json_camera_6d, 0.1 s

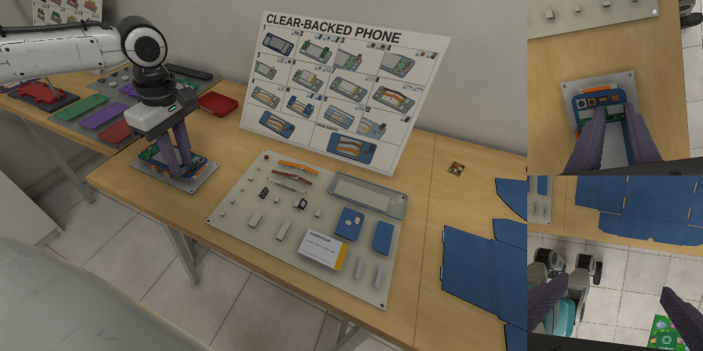R 367 89 36, 0 70 72, 88 34 -33, 128. L -185 -23 574, 0 70 72, -49 62 -61, 27. Base. Head 28 46. Camera 1287, 0 -70 -72
{"right": {"position": [0.367, 0.089, 0.036], "rotation": [0.470, -0.634, 0.614, 0.883, 0.337, -0.327], "gripper": 0.128}, "left": {"position": [-0.185, -0.023, 0.574], "rotation": [0.872, 0.351, -0.342, -0.490, 0.625, -0.607], "gripper": 0.027}, "base": [0.000, 0.000, 0.000], "head": [0.489, 0.801]}

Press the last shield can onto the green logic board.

{"right": {"position": [0.367, 0.089, 0.036], "rotation": [0.470, -0.634, 0.614, 0.883, 0.337, -0.327], "gripper": 0.128}, "left": {"position": [-0.184, -0.029, 0.567], "rotation": [0.874, 0.348, -0.340, -0.486, 0.626, -0.610], "gripper": 0.027}, "base": [0.000, 0.000, 0.000], "head": [0.488, 0.801]}
